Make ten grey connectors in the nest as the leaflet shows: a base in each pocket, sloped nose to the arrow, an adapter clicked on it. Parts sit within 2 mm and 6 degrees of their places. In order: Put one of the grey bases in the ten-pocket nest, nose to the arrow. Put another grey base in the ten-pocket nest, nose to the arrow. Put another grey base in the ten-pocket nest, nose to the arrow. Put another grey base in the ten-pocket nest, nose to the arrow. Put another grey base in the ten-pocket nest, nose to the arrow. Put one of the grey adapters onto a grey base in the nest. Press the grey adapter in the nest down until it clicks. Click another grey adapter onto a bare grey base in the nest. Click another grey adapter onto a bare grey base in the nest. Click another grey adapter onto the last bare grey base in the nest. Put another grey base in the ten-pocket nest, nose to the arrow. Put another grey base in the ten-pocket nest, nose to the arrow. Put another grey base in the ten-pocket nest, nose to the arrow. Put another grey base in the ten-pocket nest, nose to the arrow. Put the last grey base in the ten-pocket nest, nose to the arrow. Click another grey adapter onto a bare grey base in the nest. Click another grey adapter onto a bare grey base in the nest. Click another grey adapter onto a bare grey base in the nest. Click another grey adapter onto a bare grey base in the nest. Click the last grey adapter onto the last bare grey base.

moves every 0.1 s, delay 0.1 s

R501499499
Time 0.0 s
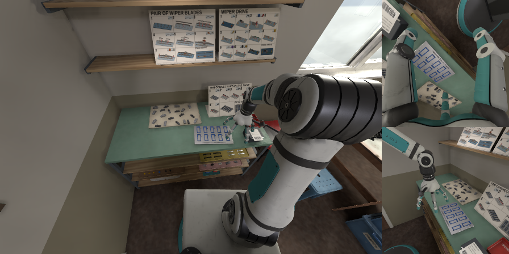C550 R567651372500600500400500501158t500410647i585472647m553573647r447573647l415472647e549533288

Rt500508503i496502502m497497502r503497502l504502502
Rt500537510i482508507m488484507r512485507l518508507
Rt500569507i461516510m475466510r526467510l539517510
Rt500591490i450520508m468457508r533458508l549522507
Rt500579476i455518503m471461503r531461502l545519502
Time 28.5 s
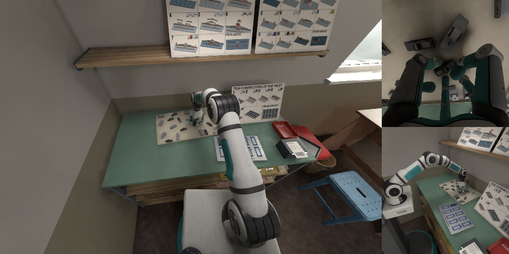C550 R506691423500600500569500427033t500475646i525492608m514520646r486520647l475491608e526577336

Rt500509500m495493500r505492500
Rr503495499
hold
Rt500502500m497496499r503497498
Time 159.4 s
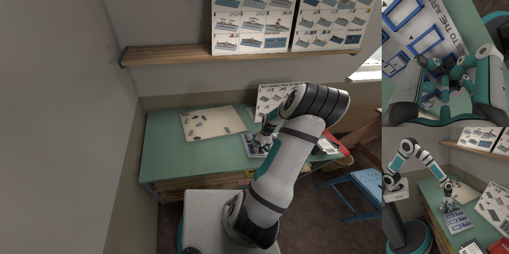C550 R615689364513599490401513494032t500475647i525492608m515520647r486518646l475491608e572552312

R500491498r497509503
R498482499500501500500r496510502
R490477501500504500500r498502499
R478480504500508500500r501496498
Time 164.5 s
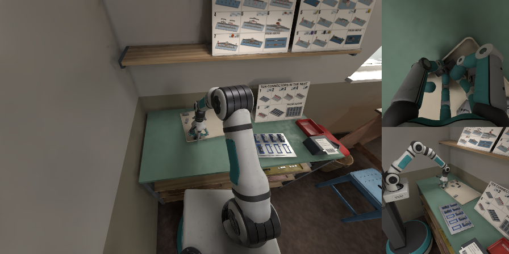C550 R507690388495597478493521597019t500482648i525492608m510514647r490514647l475491608e528562327

Rt500517493m499498500r501497499
Rt500515491m498496499r502494498
Rt500512489m497493497r502490496
Rt500506492m496491496r502487494
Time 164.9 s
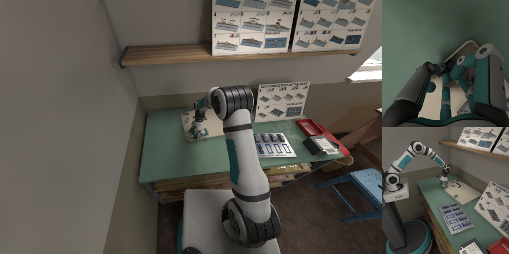C550 R507690388494597478493521597015t500488648i525492608m509514648r491515648l475491608e528562327

Rt500503492m495489494r502484493
Rt500504492m495490494r501483492
Rt500506493m494492494r501483492
hold
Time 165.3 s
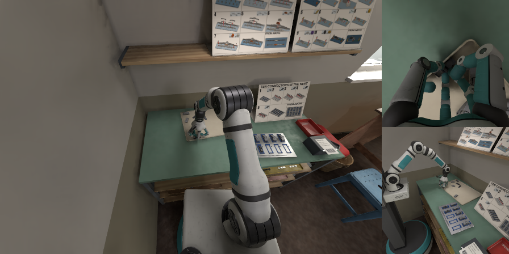C550 R507691388494598479493521598012t500483645i525492608m508508646r493510646l475491608e528562327

R501493498
R500483499
R506476498501502500500
R518476496501506499500
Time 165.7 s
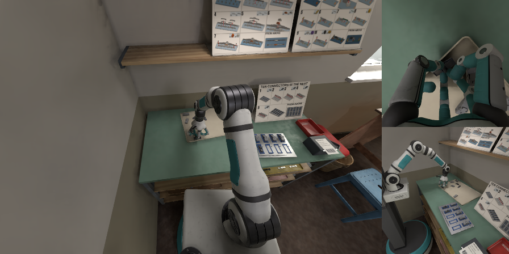C550 R507688388494598479493521598011t500482644i525492608m505508644r489506645l475491608e528560326

R532481493501510499500
R544488491501514499500
R553494489501519498500
R560497487502524498500
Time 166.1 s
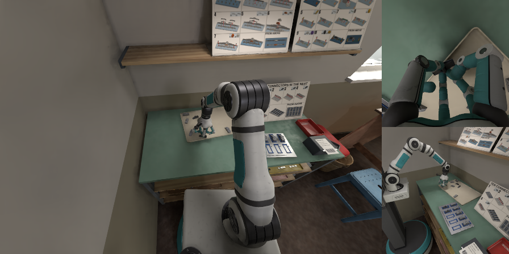C550 R520680386493598481507519598011t500482644i525492608m504509644r488506645l475491608e535553320

R564498486502526498500
R565499486502527499500
R564499487502527499500
R564499487501527499500
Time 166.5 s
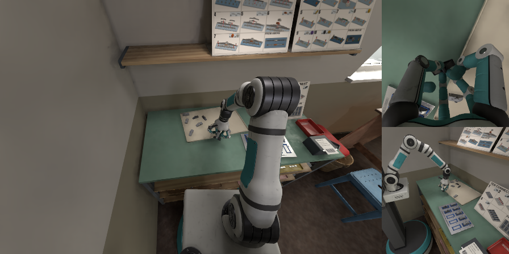C550 R546680381489599487543516589011t500482644i525492608m504509644r488506645l475491608e547548315

R564499486501527499500
R564500486501527500500
R564499486501527501500
R564499487500527501500
